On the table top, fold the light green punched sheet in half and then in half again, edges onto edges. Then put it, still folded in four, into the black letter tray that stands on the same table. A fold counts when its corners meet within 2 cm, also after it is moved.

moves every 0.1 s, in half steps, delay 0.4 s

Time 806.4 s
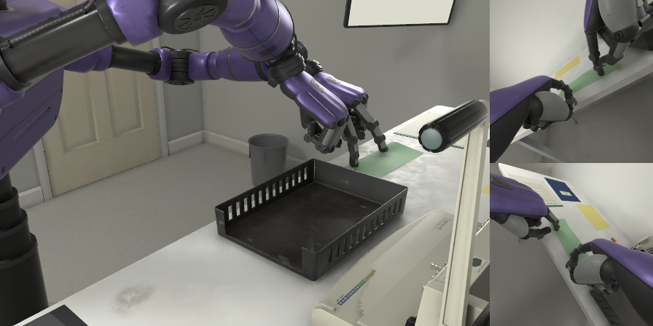C523 R548629561487599510596515476000t558636665i551693713m509570612r483566602l461566595e476511454 L582640606522597486419526552000t558363665i550306712m509430612r483434602l462434595e440597703

R498502491500494503500 L475456514498500497500i500501500
R499502486500486503500 L459482522495500491500i500499500e469504529
R503502475501478504500 L437504533493500491500
R506502462501472504500i500499501 L416506542493502491500
R511502456501468504500e516536439 L404504546491502492500
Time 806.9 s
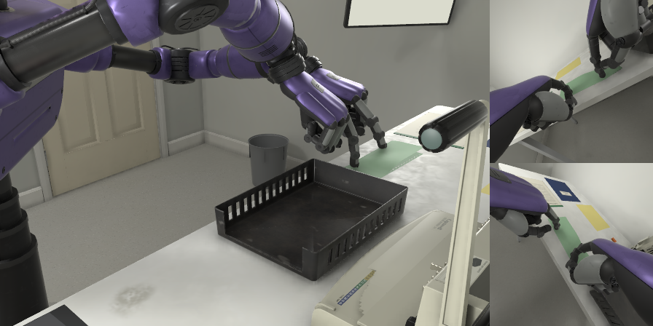C523 R548629561487599510596515476000t558636665i550693712m509570612r483566602l461566595e476511454 L581635607522597487419525552000t558363665i550309713m509430612r483434602l462434595e440595704

R516504452501466504500e515538441 L400506547492502493500
R520504451501468504500 L400510547492502496500
R522506450501470504500 L399514543493502498500
R523506452501470504500 L404514539493502498500
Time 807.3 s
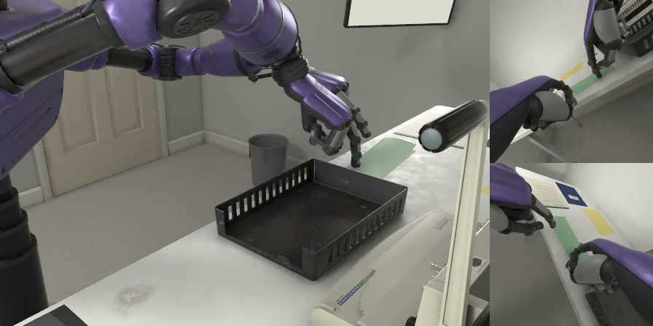C523 R549629555486599507599515492000t558636665i551693712m509570612r483566602l461566595e477512445 L569633613530594483421535551000t558363665i550308713m509430612r483434602l462434595e424596717

R523506454498470504500i498499500 L411516536495502496500
R524506459498470504500 L430518524495502496500
R523506462500470503500e514556472 L449518509493502498500
R526506462500470503500e513556477 L462520499494502499500
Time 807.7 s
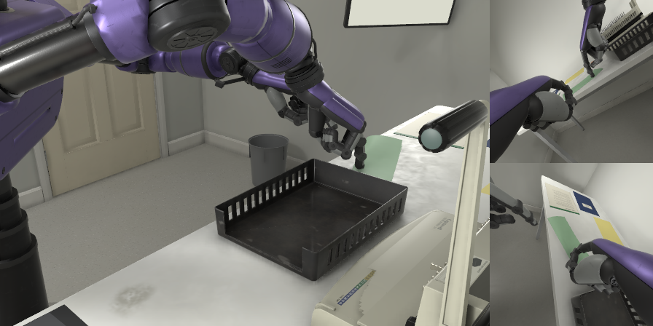C523 R553629546485599502597515518000t558636665i551692712m509570612r483566602l461566595e478515430 L547633623539589477425545548000t558363665i550308713m509430612r483434602l462434595e398593732

R526504462498470504500e515560486 L465520494496500498500
R527504466498470504500 L467520493498500497500
R527506469498470504500i498498501 L464526490496500498500
R526506472498470504500 L467526490495500496500
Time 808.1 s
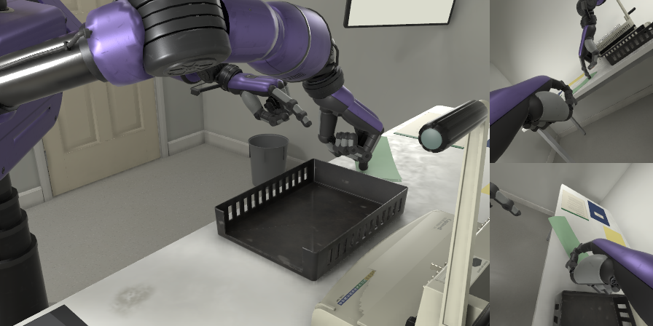C523 R559629537485599498589515543000t558636665i551693712m509570612r483566602l461566595e479522419 L532635627546585472429553546000t558363665i550308713m509430612r483434602l462434595e378585739

R528506474497470502500 L470528491496500495500e496524495
R528506478497470502500 L475532491496500495500
R525506480497470502500i499497502 L480532490496502495500
R525506483496470501500e519550554 L484534492496502495500
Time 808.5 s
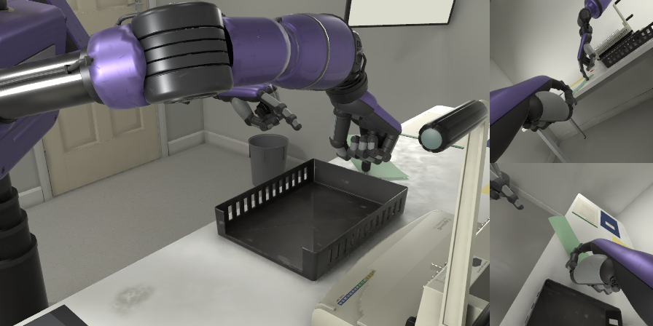C523 R565629530485599494575515564000t558636665i550693712m509570612r483566602l461566595e480531413 L525639626549582469431558544000t558363665i550308713m509430612r483434602l462434595e371586740

R527506486496470501500i500496502e518546565 L491534495495500494500
R527504489496468501500i500497501e520544581 L498538491494500492500
R527506492496468501500i500497500 L507548489494500492500
R525504493493470501500 L515550486494500492500
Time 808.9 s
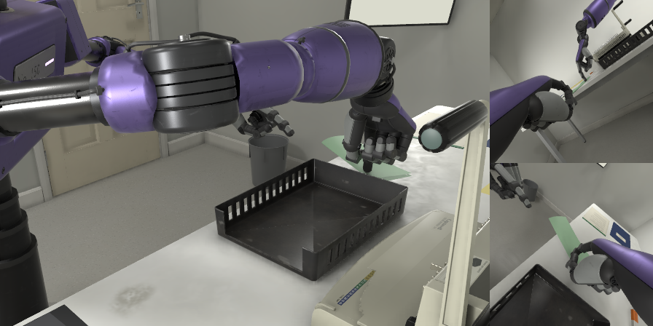C523 R572629526487599491556515582000t558636665i550694712m509570612r483566602l461566595e482541414 L520645623553578466435563543000t558363665i550308713m509430612r483434602l462434595e366593739

R525504496493470501500 L516554482494498492500
R520504497494472499500 L516550482494498492500
R514504499494478499500i500499501 L515544483495498491500
R509502498494480499500 L513538485497498492500
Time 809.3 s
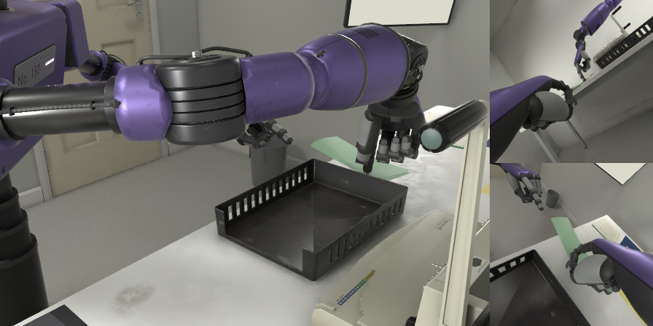C523 R578629523490599488536515592000t558636665i550692713m509570612r483566602l461566595e485548424 L521651622557574464438567541000t558363665i550308713m509430612r483434602l462434595e361608734

R500494500493486498500i501500500 L508524491498498497500
R492484499 L500508497
R489468496496502501500
R486458498501508504500i500501500
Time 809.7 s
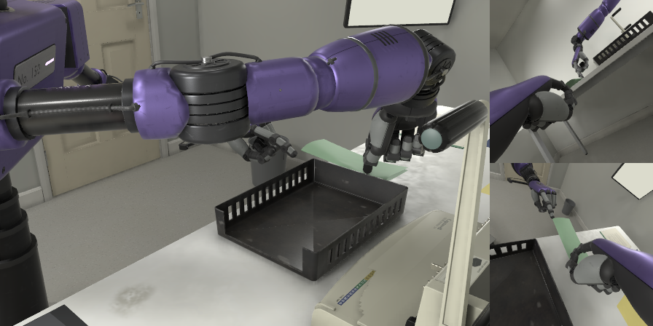C523 R585629523492599486512514598000t558636665i550691713m509570612r483566602l461566595e487552440 L526663617562568460443574537000t558363665i550308713m509430612r483434602l462434595e361626725

R477478500506516508500
R470502498511522511500i500501500
R465516504517526515500e502534458
R461514512518526516500
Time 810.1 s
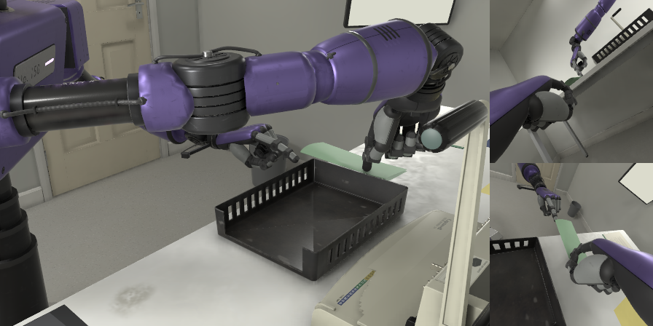C523 R586626522493599485506516599000t558636665i551691713m509570612r483566602l461566595e486551450 L527666616563566460445575536000t558363665i550308713m509430612r483434602l462434595e360631722

R455508520519526515500
R451508528519526515500
R446512535518526516500
R445510537518524516500e492540461
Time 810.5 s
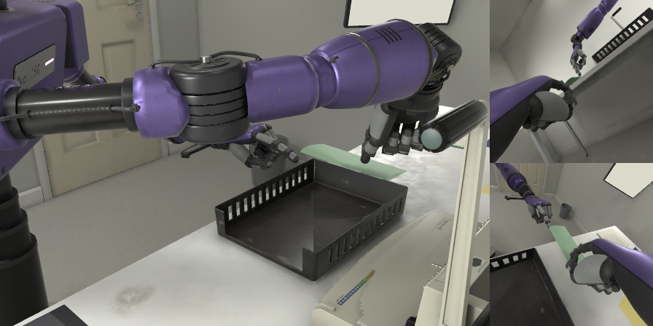C523 R581625524483598493520511597000t557636665i551692713m509570612r483566602l461566595e487552436 L527667616563567460444575536000t558363665i550308713m509430612r483434602l462434595e360631722

R461504525514516512500e498530484
hold
hold
hold
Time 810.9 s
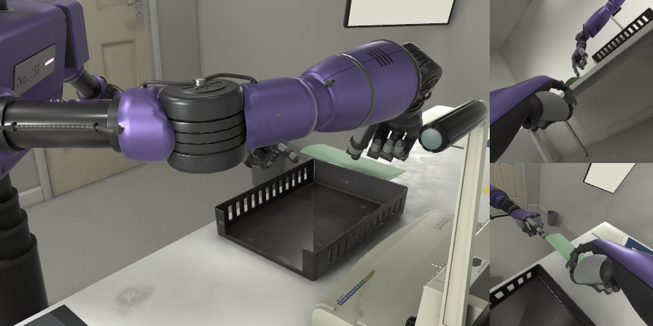C523 R570628531472596508539503592000t558636665i551692713m509570612r483566602l461566595e485557419 L527667616563567460444575536000t558363665i550308713m509430612r483434602l462434595e360631722

R496516501500502503500 L513506475499500498500
R496536501497506502500 L526516449498500497500
R496538501498506504500 L532522440499500496500
R494518499498504504500 L527514444498500494500
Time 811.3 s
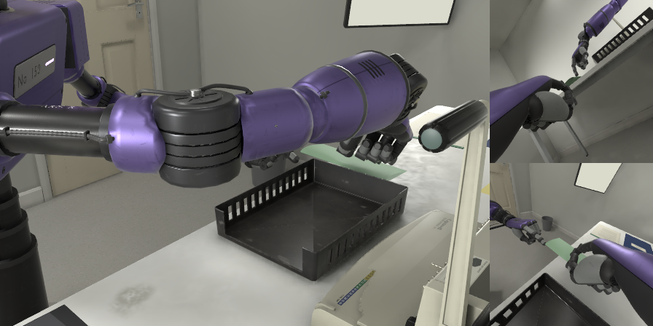C523 R565628535469594516545500589000t558636665i551692713m509570612r483566602l461566595e484558413 L527667616563567460444575536000t558363665i550308713m509430612r483434602l462434595e360631722

R501500502498496501500 L514504466
R506502505497488500500i499499500 L501500489
hold
L497498500
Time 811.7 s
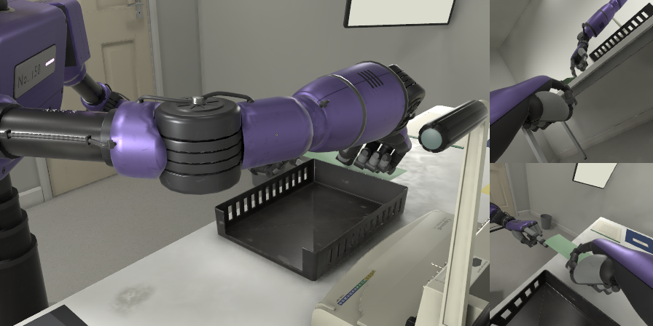C523 R564635535467593516548502588000t557636665i551693712m509570612r483566602l461566595e484561413 L533671607564565459445576536000t558363665i550308713m509430612r483434602l462434595e366639716

hold
hold
hold
hold
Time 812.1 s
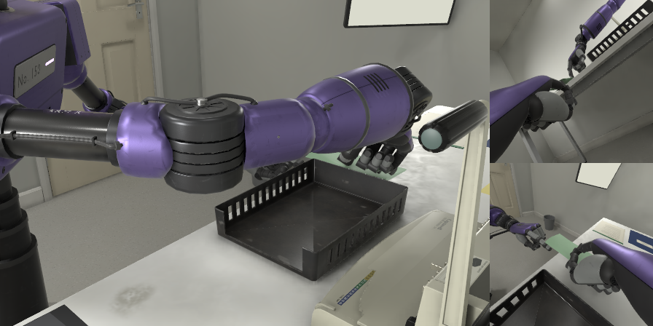C523 R566635536465593515544502590000t558636665i551693712m509570612r483566602l461566595e485562418 L535671603565564459446577535000t558363665i550308713m509430612r483434602l462434595e368643712

Ri498498501 L530494477
L558488455
L552474460500500503500
R499500498 L526456478501500504500
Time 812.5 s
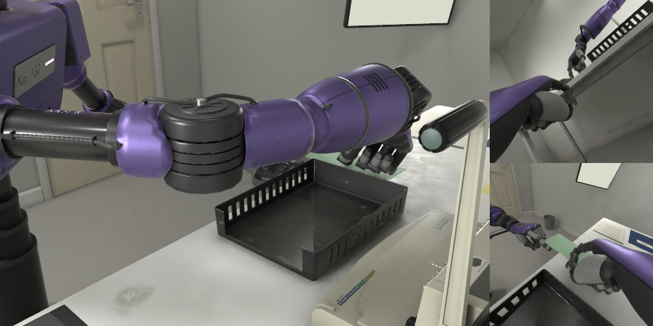C523 R565635536466593514544502590000t558636665i551693712m509570612r483566602l461566595e485562418 L535671603565564459446577535000t558363665i550308713m509430612r483434602l462434595e368643712

R497500500 L509430488502500503500e559450527
Ri499498501 L505414494505500506500e562430538
L504408492506500508500e565424535
L506410488506502508500e572424528
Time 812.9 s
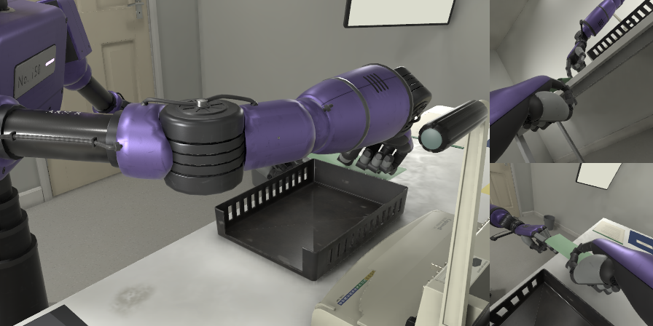C523 R566635536466593515544502590000t557636665i551693712m509570612r483566602l461566595e485562417 L544669596564564458446577535000t558363665i550308713m509430612r483434602l462434595e380645708

L516422478507502512500e581438510
L527430469508502514500e590456488
L534442456507502512500e595474469
L536456455506502511500e590480463
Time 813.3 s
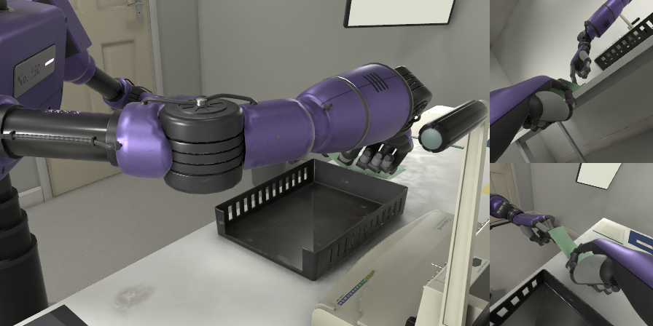C523 R566635536466593515544502590000t558636665i550692712m509570612r483566602l461566595e485562418 L547650594561570462441572537000t558363665i550308713m509430612r483434602l462434595e390632715

L519476475504502505500e552490475
L495492504e505502496
L472514529493500491500e454522513
L461536541489500486500e424538519
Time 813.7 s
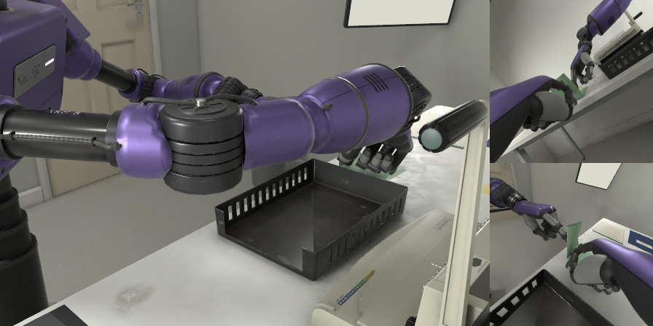C523 R566635536466593515544502590000t558636665i550692713m509570612r483566602l461566595e485562417 L553638586552578466434562542000t558363665i550308713m509430612r483434602l462434595e407622715

Ri500498500 L461556541488500484500e419550510
L467572533490500487500e428556495
L477578526494500492500e444556483
R496498498 L482570519495500494500e460552478
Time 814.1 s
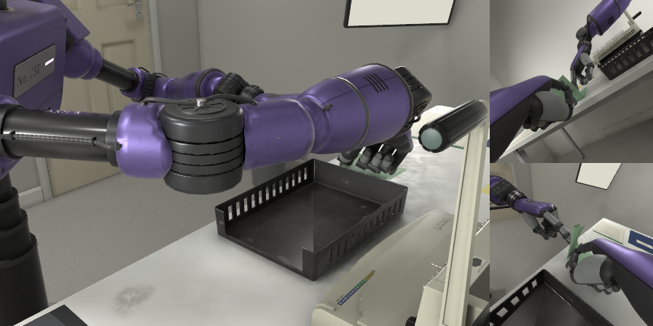C523 R566635536466593515544502590000t558636665i550692713m509570612r483566602l461566595e485562418 L551638588553577466435563542000t558363665i550308713m509430612r483434602l462434595e409620714

R499480496 L487546510e484532482
R507458489i499499501 Le506512488
R521458468 L499498498503498500500
R537482446499504498500i500501500 L497498500
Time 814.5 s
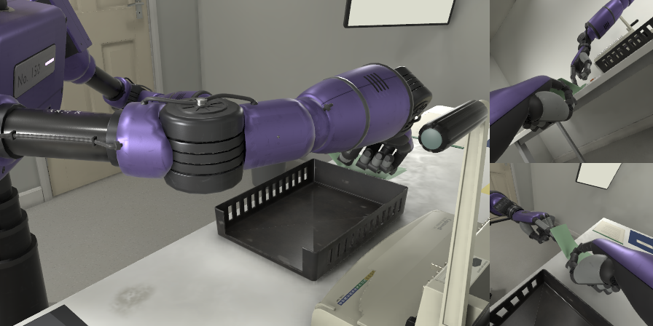C523 R566635536466593515544502590000t558636665i551692712m509570612r483566602l461566595e485562418 L545652595560570460442572538000t558363665i550308713m509430612r483434602l462434595e390631716

R550504428500506500500e508516537
R556506419e509518551
R545498434501504502500e509518557
R527504456497504500500
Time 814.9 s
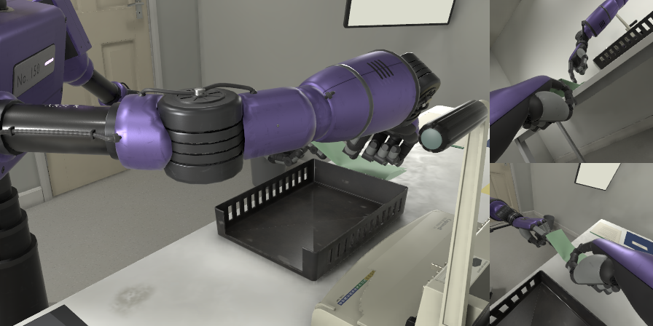C523 R569628531466593514544503590000t558636665i550691713m509570612r483566602l461566595e485559418 L544655596561568460443573537000t558363665i550308713m509430612r483434602l462434595e386636714

R511522479
R499538496
R494534502497500500500 L497500500
R494514499
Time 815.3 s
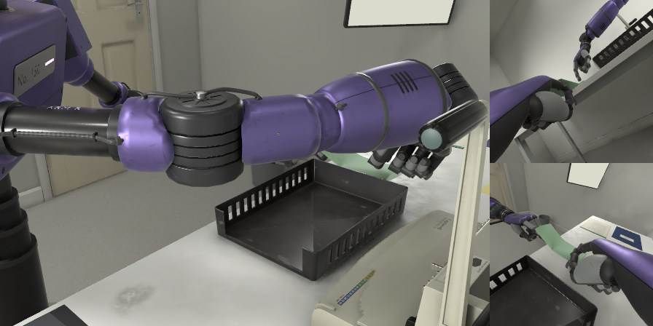C523 R581629516465592517547502588000t557636665i550691713m509570612r483566602l461566595e485560419 L545656596561569461442572537000t558363665i550308713m509430612r483434602l462434595e386636714

hold
hold
hold
hold
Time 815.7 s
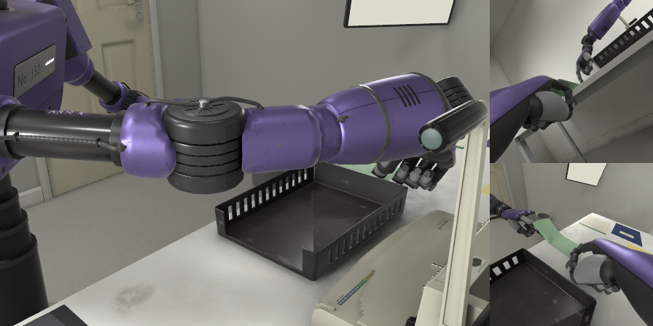C523 R582635515465592516548502588000t557636665i551693712m509570612r483566602l461566595e485563420 L545656596561569461442572537000t558363665i550308713m509430612r483434602l462434595e386636714

hold
L506478501501500502500
Ri498498501 L514456502e548462513
L519444495501500504500e559454515
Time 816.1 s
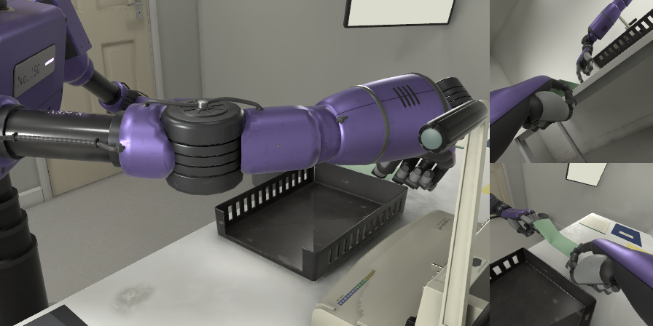C523 R582635514466593516548502588000t557636665i551693712m509570612r483566602l461566595e485563420 L545656596561569461442572537000t558363665i550308713m509430612r483434602l462434595e386636714

Ri498498501 L521444488502500506500
R497502500 L523438477504500505500
Ri498498501 L527434469505500506500
L534440459507500509500e592472472
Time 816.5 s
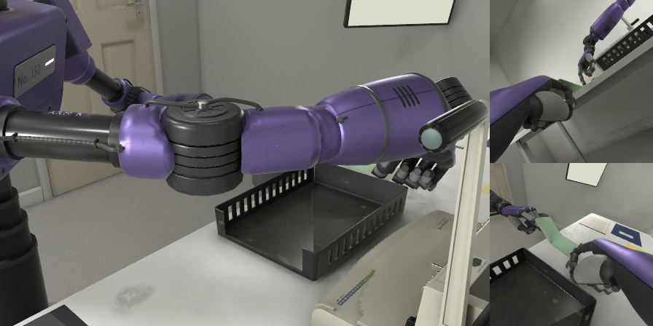C523 R582635514466593516548502588000t557636665i551693712m509570612r483566602l461566595e485564419 L547650596561570462441572538000t558364665i550308713m509430612r483434602l462434595e389633715

L540452451508502514500e600478456
Ri499498501 L542470447509502515500
L542484450511500517500
L527494464513500520500
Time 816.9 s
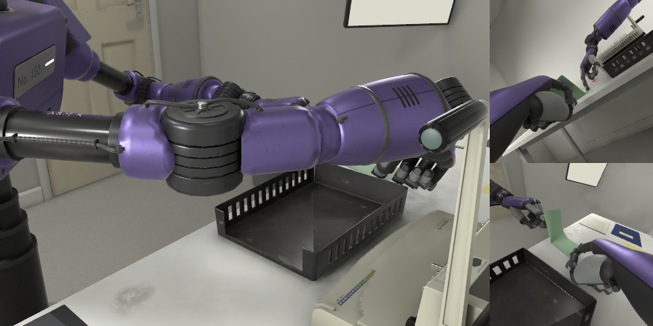C523 R582635515466593517548502588000t557636665i550693712m509570612r483566602l461566595e485564419 L553638591557574464437567540000t558364665i550308713m509430612r483434602l462434595e402624716

L511496481516500523500
Ri498498500 L496498498517500525500
L489502506517500525500
L492500506511500514500
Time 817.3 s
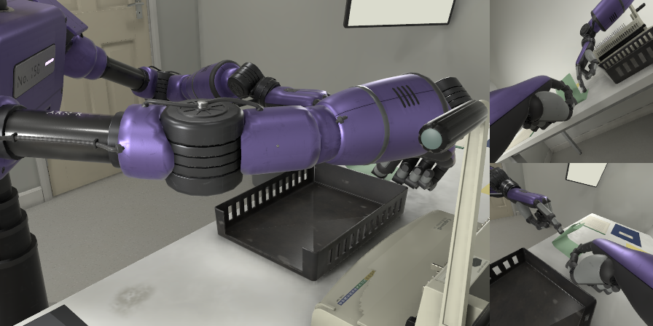C523 R582635515467593517548501588000t557636665i550692713m509570612r483566602l461566595e485564419 L562634580544585471428553546000t558364665i550308713m509430612r483434602l462434595e423618707

L496498501
hold
hold
hold
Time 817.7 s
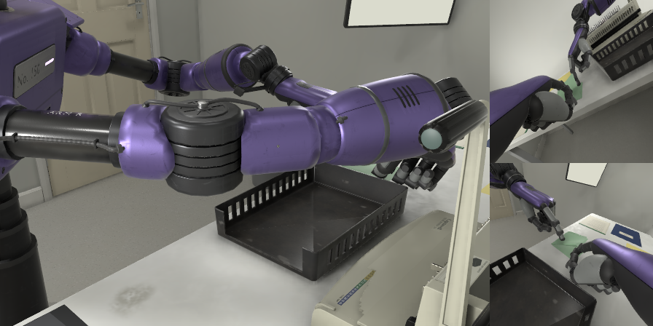C523 R582635515466593517548502588000t557636665i550692712m509570612r483566602l461566595e485564419 L561635581527595482420532551000t558364665i550308713m509430612r483434602l462434595e436607702

L498500497
R496500498i499497502 L498502494
R495490494
R492478483 L499498498
R490468457 L497496500501500502500
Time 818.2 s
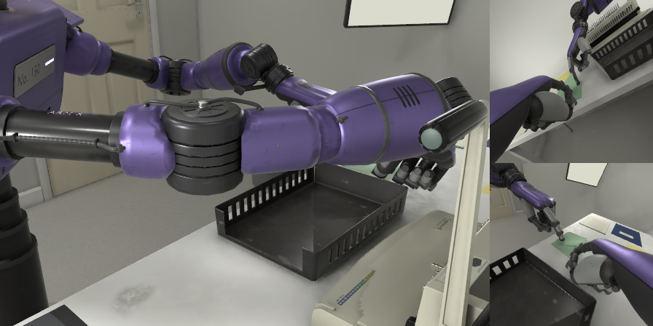C523 R582635515466593516547502588000t557636665i550693712m509570612r483566602l461566595e485564420 L560635581527595483420532551000t558364665i550308713m509430612r483434602l462434595e437606701

R486460440i500501499e497488490 L497496500
R491442462i501502499 L499500498503500508500
R498424501500500500500 L499504498506500511500
R497438538489500493500 L501502502506500508500
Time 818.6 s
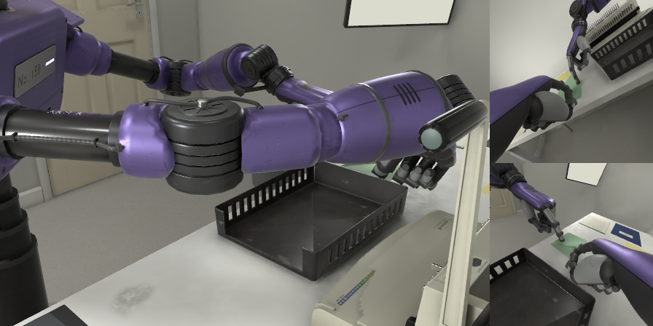C523 R582633513466593515548503588000t557636665i549690714m509570612r483566602l461566595e485562418 L560636580527595483420532551000t558364665i550308713m509430612r483434602l462434595e437607701

R490468559481502485500
R481490580477502480500e510464553
R479500590478500479500e510466558 L497500500
R482500562486500485500e509482551
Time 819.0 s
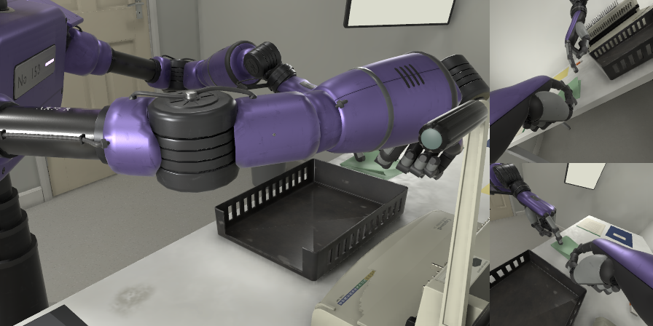C523 R581621506467593516548502587000t557636665i550691713m509570612r483566602l461566595e483556410 L560636580522596485419526552000t558364665i550308713m509430612r483434602l462434595e440605699

Re507504532
R499496498
hold
hold
